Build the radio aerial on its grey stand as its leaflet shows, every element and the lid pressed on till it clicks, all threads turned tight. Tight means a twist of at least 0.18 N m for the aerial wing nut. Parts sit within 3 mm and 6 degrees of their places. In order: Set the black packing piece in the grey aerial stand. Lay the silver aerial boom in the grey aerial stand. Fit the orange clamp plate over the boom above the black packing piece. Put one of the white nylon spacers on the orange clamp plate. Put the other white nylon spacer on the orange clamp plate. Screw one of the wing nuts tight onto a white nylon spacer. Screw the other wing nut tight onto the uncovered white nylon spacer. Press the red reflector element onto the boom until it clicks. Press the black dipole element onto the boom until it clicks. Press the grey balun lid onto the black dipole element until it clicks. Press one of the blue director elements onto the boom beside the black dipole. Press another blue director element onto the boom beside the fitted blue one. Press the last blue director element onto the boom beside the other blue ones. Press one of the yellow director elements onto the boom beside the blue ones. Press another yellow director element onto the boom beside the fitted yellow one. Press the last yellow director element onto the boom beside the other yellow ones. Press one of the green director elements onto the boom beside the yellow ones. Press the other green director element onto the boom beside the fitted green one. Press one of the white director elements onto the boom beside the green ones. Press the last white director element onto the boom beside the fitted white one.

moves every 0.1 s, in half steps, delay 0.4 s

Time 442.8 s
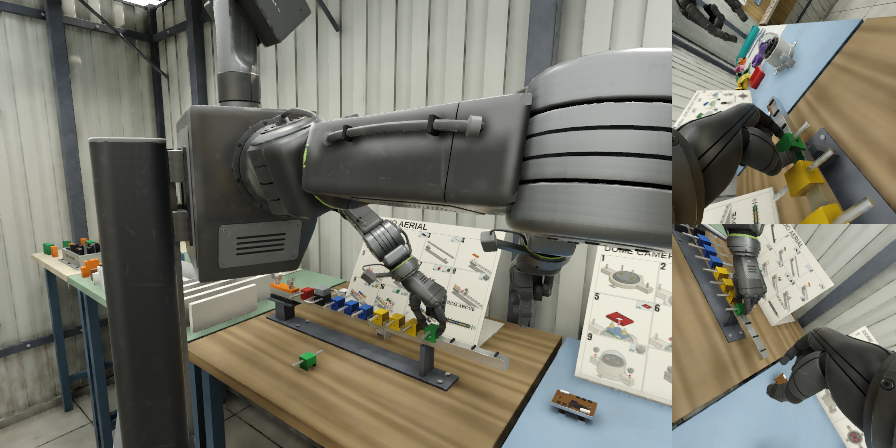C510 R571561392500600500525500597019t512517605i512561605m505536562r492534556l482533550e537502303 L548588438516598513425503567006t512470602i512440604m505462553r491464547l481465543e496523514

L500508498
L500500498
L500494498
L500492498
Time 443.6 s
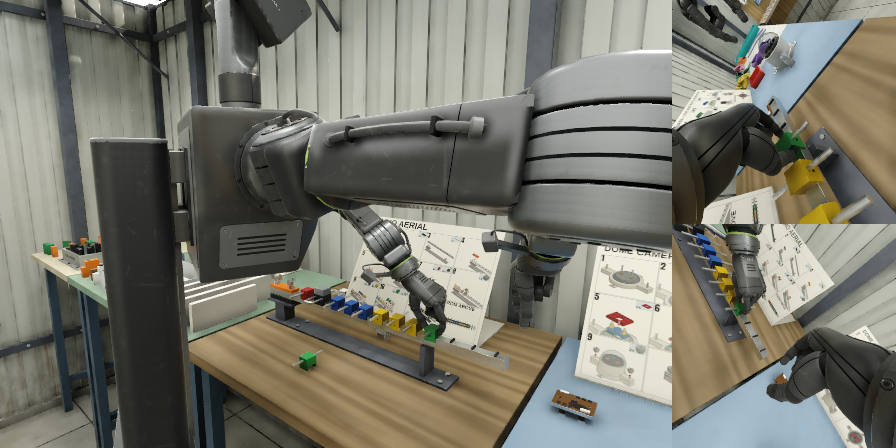C510 R571561392500600500525500597019t512517605i512561605m505536562r492534556l482533550e537502303 L548588438515598513425502566005t512469602i512439604m505462552r491464547l481465543e495523514

R483506508500496500500t500495500i500505500 L500494496t503479491i504527492
R465512520500490500500 L503494494t499500500i500501500
R441522535500480500500 Lt500500499i500498500
R424530547500474498500 L500492498t500499499i500496500
R406538561500466498500 L500476502t500498499i500496500
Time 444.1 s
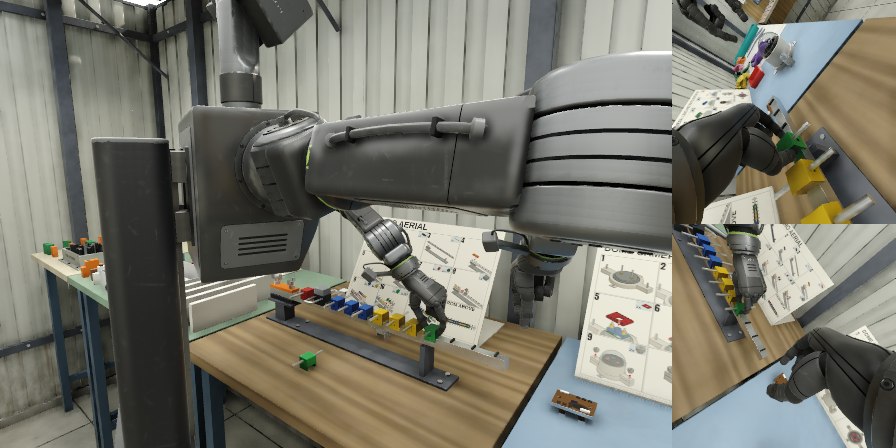C510 R571561392500600500525500597020t512517605i512562605m505536562r492534556l482533550e537502303 L548587438515598513425502567006t512470602i512440604m505462552r491464547l481465543e496523514

R393544569500462500500 L497458508t500499499i500496500
R384546574500458500500 L488446535498500502500t500510500i500492500m500501504r500500501l501501503
R380548576500458500500 L475446567495498505500t500514501m500500505r500502505e449442556
R375548577502458500500 L461450604493496507500t501513502i501497501m500500505r500501504l501501505e416436572
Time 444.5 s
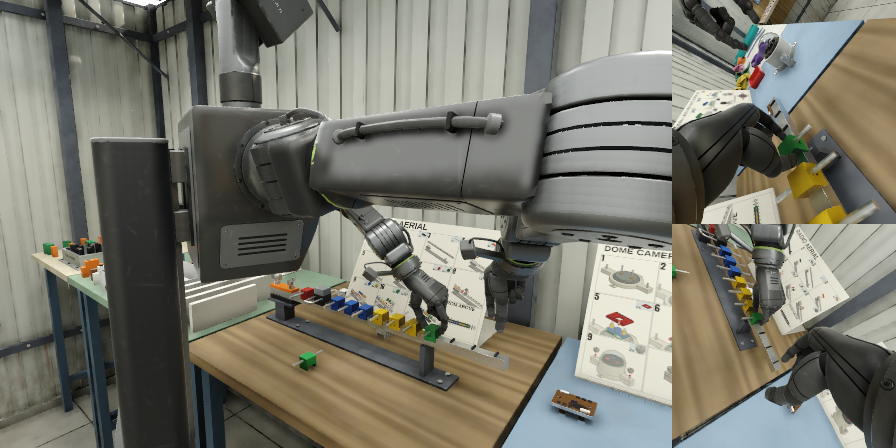C510 R560566399500600500511500599027t512512605i512566605m505536563r492534556l482533550e541502307 L549586438515598513425502567012t512474603i512437605m505462552r491464547l481465543e496522514

R375548579502456502500 L452454629491496509500i501501500m500500505l500501503
R375548579502456502500 L448456643491496509500i500503501m500500505r500502503
R375548577500456500500 L447458647489496511500t500501500i500503500r500502503l500500501
R375548577500458500500 L447460649489494511500m500500502r500501503l501500501
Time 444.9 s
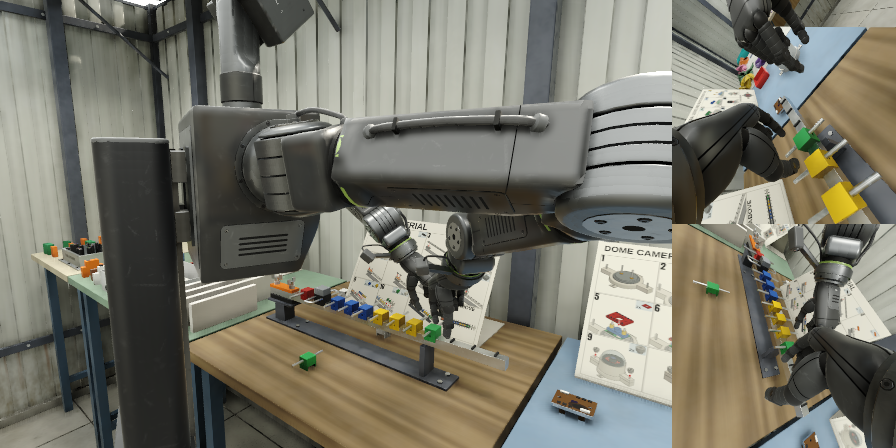C510 R540575412501600499486501599027t512512605i512566605m505536563r492534556l482533550e554503321 L546577447513599511425502566026t512485604i512430605m505463557r491466551l482466546e489513522

R378550575502458500500 L447464647489494511500l501500501
R380550576502458500500 L447470649489494511500l500500501
R380550576502458500500 L447478649489494511500r500499501l500500501
R382546574502458500500e478550659 L447488651489494511500l500500501
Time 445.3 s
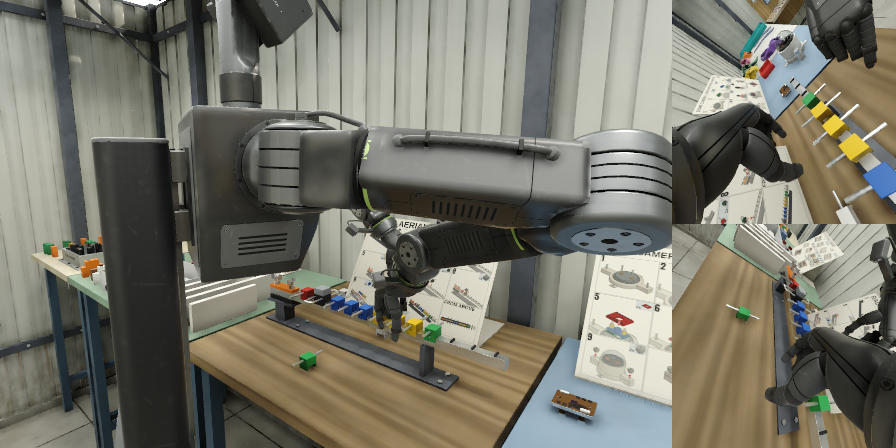C510 R519583426500600499461501592027t512512605i512566605m505536563r492534556l482533550e563513345 L537570472507600506423502564027t513488604i513433605m505463562r492467554l482467548e465503533

R391546569502460500500 L447494653491496511500
R410546557502468500500 L447498653491496511500
R430546542502476500500e462542582 L447500651489496511500
R459544523500486500500e469548538 L447500649489494509500
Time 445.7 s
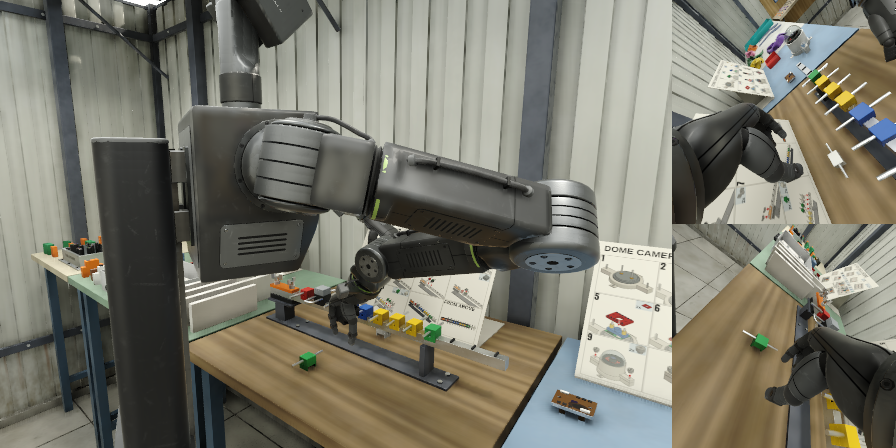C510 R498592439500600499439500579027t512512605i512566605m505536563r492534556l482533550e563525372 L528566497501600499421502561027t513488604i513434605m505463562r492466555l482467549e443502536

R481538508e479544509 L447500649489494509500
R496526500 L445500650491494509500
R500512498 L447506649491496511500e528502505
L451536637491496509500e548508506
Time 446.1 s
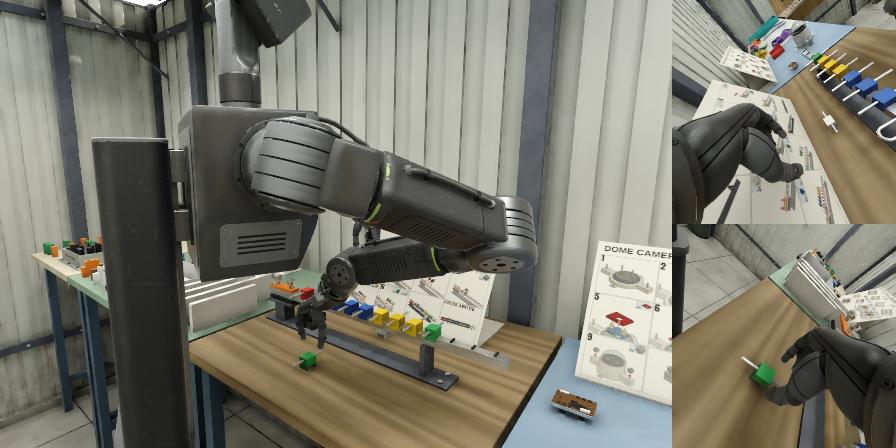C510 R485600448500600500427500568027t512512605i512566605m505536563r492534556l482533550e557532388 L520566524496600492419501559027t513488604i513434605m505463562r492466556l482467549e433504535

L457570618493496509500e570520507
L472608579e574538503
L485630542500498504500e577556499
L492634513e565568494
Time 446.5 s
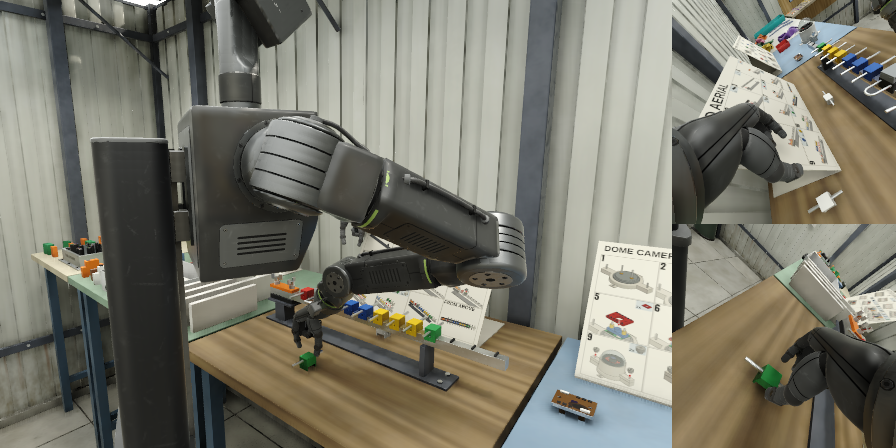C510 R485603448500600499426500568027t512512605i512566605m505536563r492534556l482533550e556535388 L511567549491598485417501556027t513488604i513434605m505463562r492466556l482467549e435505536

L496622500e554574489
L497598490e538568489
L496576483e520554488
L497548473e497532492
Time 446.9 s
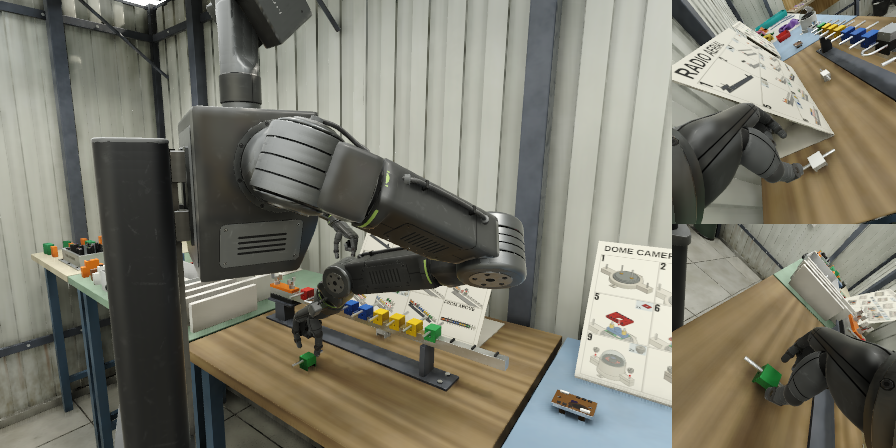C510 R485603448500600500426500568027t512512605i512566605m505536563r492534556l482533550e556535388 L507587560489598481416501555027t513488604i513434605m505463562r492466556l482467549e447513536

L500526466
L501506472
hold
L499498494
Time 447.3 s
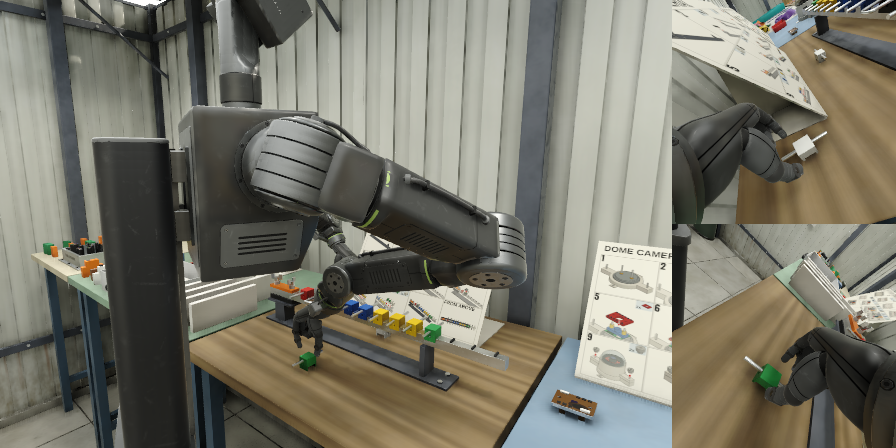C510 R485603448500600499426500568027t512512605i512566605m505536563r492534556l482533550e556535388 L507602558488598482416500555027t513488604i513434605m505463562r492466556l482467549e451523534

hold
hold
hold
hold
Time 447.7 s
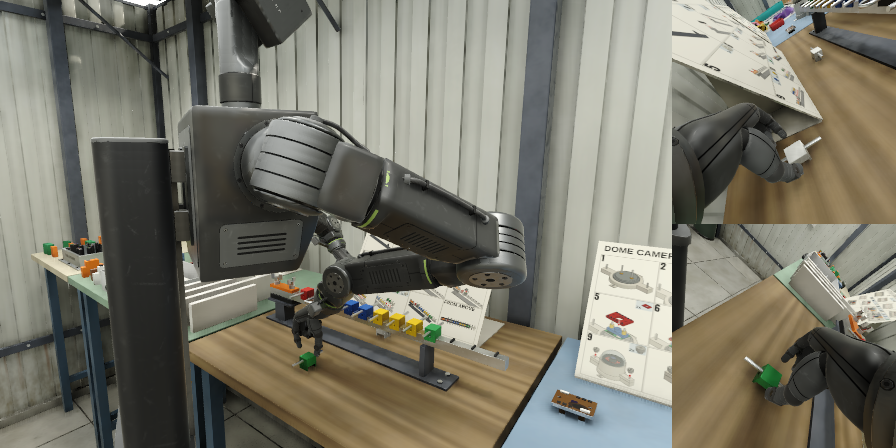C510 R485603448500600500426500568027t512512605i512566605m505536563r492534556l482533550e556535388 L507603555489598482416500555027t513488604i513434605m505463562r492466556l482467549e449523534

R501500494 L499496494
L501496494
R501500494 L501496494
hold
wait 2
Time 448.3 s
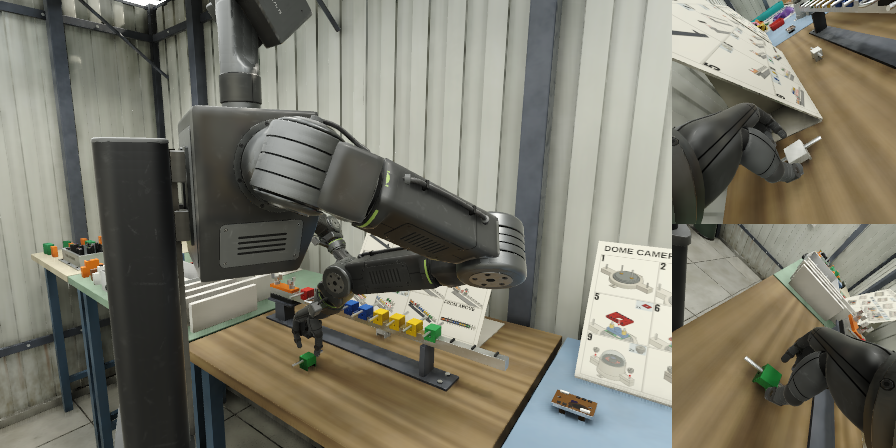C510 R485603448500600500426500568027t512512605i512566605m505536563r492534556l482533550e556535387 L507603555489598482416500555027t513488604i513434605m505463562r492466556l482467549e448522534

R498508498502502500500t500507500i500495500
R496518498
R496524498t500507500i500495500
R498522498500502500500t500506500i500495500
R498516498t500505500i500495500
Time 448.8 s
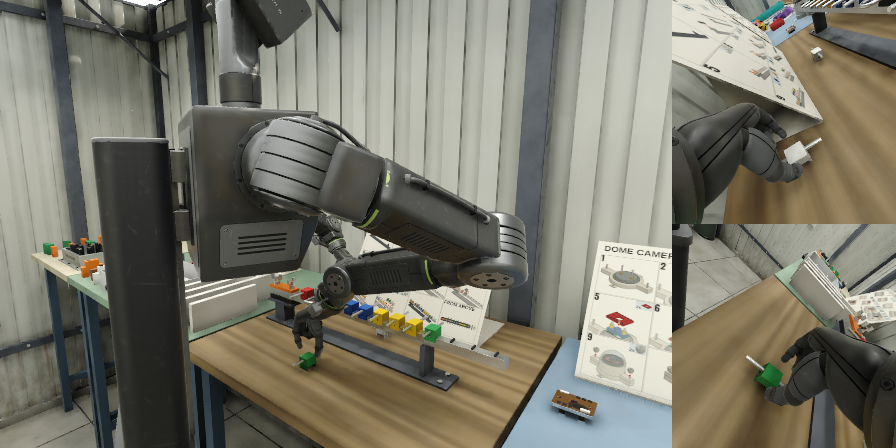C510 R485603448500600500426500568027t512512605i512566605m505536563r492534556l482533550e556536387 L508603554489598482416500555027t513488604i513434605m505463562r492466556l482467549e448522534

Rt500505500i500495500
Rt500505500i500495500
Rt500501500i500498500
Rt501507498i501492498m500500499r500500499
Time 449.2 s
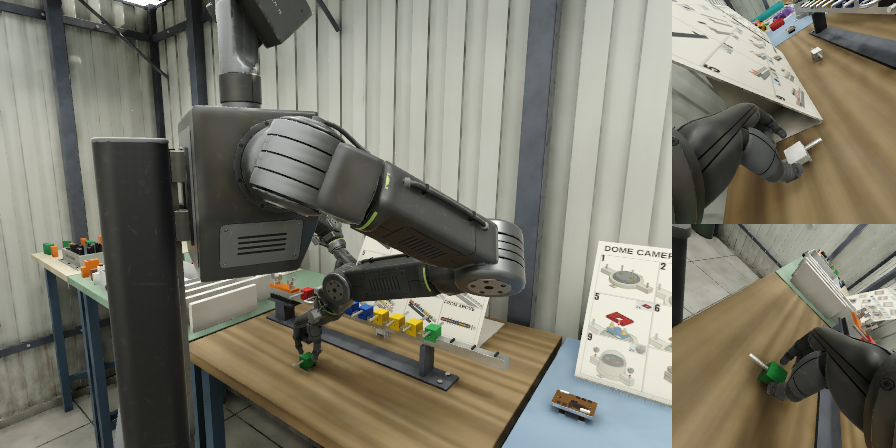C510 R485607448500600500427500569015t512521605i513560605m505536563r492534556l482533550e555539386 L508603554489598482416500555027t513488604i513434605m505463562r492466556l482467549e448522534

Rt501514495i502486495m500500497r500500497l501500498
Rt502518494i503482494
Rm500500497
Rt502518494m500500497r500500498l501500498
R500494496r500500498
R502478496m500500497r500500498l500500498
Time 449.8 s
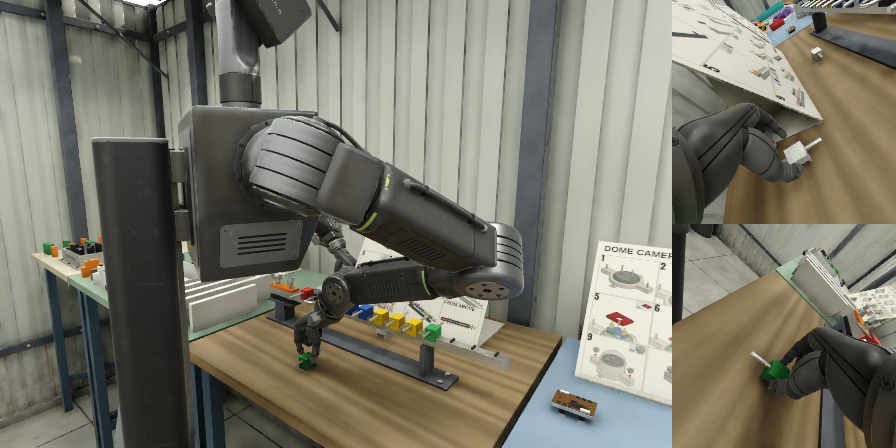C510 R485608448500600500428500569010t512524604i513556605m505537561r492534554l482533549e555539386 L508603554489598482416500555027t513488604i513434605m505463562r492466556l482467549e448522534

R509456495
R527432491i502482494m500500497r500500498l500500498
R548412486
R569394482500498500500
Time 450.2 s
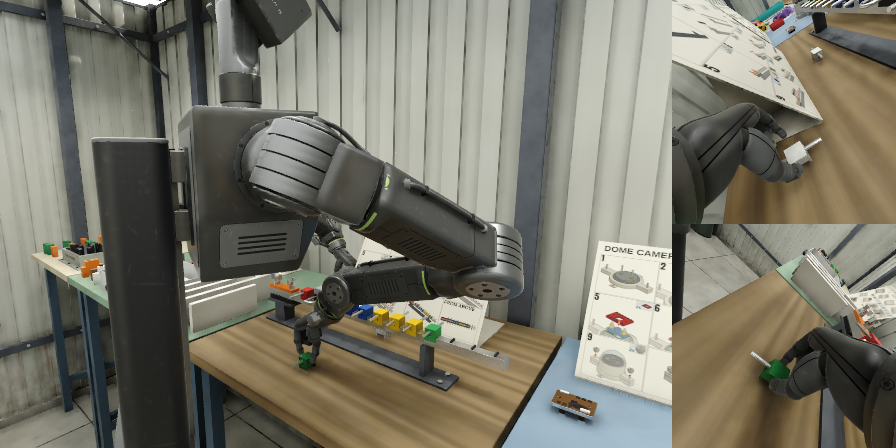C510 R485608448500600500428500569009t513525604i513556605m505537557r492533552l483533547e555538386 L508603554489598482416500555027t513488604i513434605m505463562r492466556l482467549e448522534

R581384478m500501498r500501498l500501499
R598384474
R611396469500498500500
R629422468
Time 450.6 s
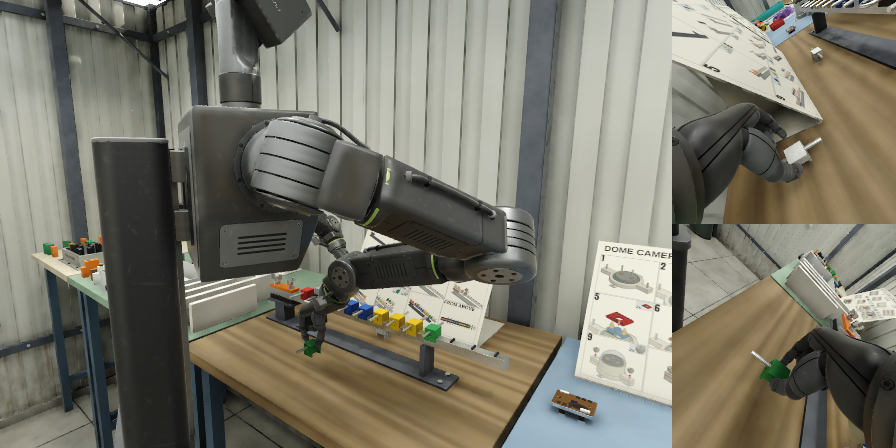C510 R490596447500600500428500569009t513525604i512556605m506537554r492533550l482533545e561526382 L508603554489598482416500555027t513488604i513434605m505463562r492466556l482467549e449522534

R641450465500496500500
R650478464r499501499l500501499
R654498463500496500500
R652514463
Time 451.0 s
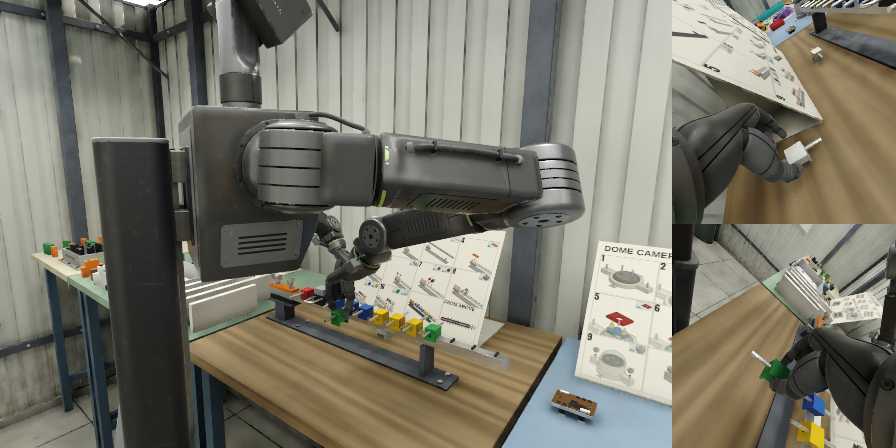C510 R508577442500600500427500568010t513525604i512556605m506538553r492534548l482534544e566505369 L508603554489598482416500555027t513488604i513434605m505463562r492466556l482467549e448522534

R646524464500496500500e492530451
R627530466e494526471
R604534471e497522492
R569536480e498524500
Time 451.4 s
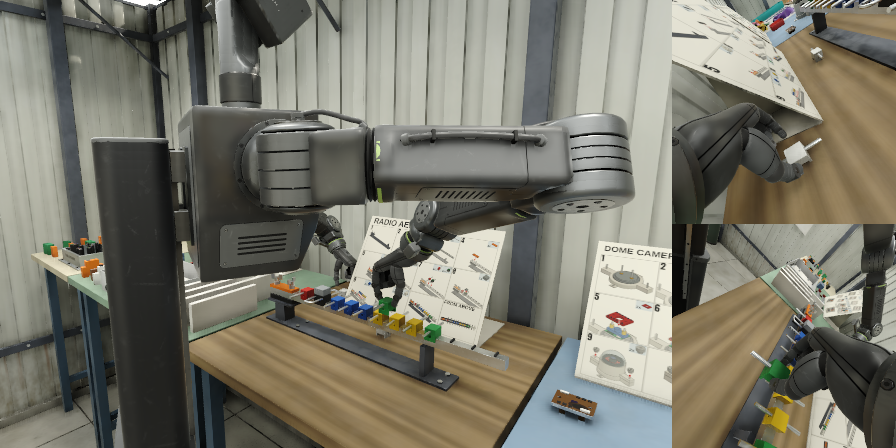C510 R533573437500600501425500567010t513525604i512556605m506538553r491535547l482535543e566506352 L508603554489598482416500555027t513488604i513434605m505463562r492466556l482467549e448522534

R540536489e499522506
R517524494
hold
hold
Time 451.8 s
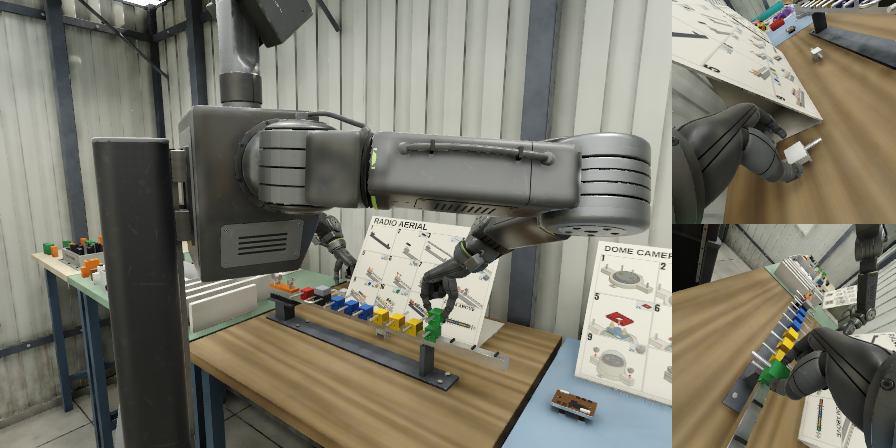C510 R554578431499600501424499565010t513525604i512556605m506538553r491535547l482535543e565511349 L508603554489598482416500555027t513488604i513434605m505463562r492466556l482467549e448522534

hold
hold
hold
R498500498
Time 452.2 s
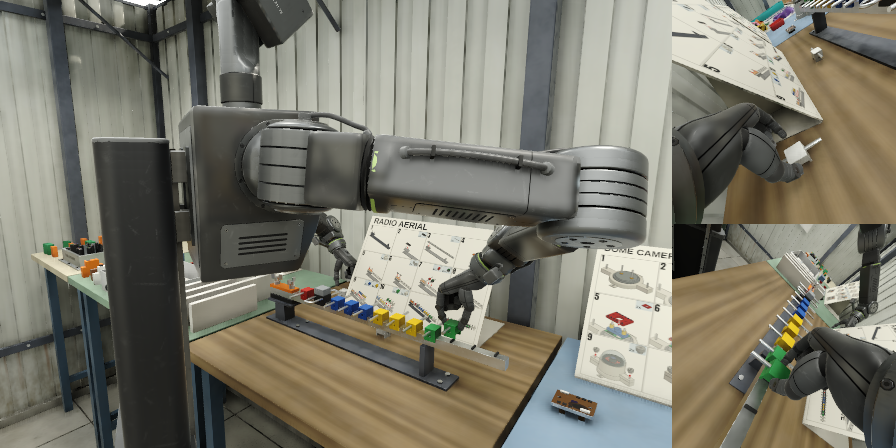C510 R558582431500600501424500565010t513525604i512556605m506538553r491535547l482535543e565512349 L508603554489598482416500555027t513488604i513434605m505463562r492466556l482467549e448522534

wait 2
R499508496502500500500
R501516494506500501500
R501520494
R500518496
R500516496
R500512498
